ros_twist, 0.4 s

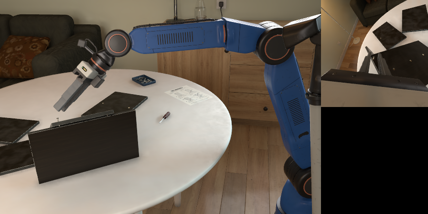R 615 746 986, 18 72 -67, 67 -59 -45, 25. Camera -438 980 1457, 79 -45 -43, -51 -86 -4

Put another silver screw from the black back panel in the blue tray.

twist: {linear: {x: -0.008, y: 0.024, z: -0.040}, angular: {x: 0.00, y: 0.00, z: 0.00}}
gripper: {position: 0.025}
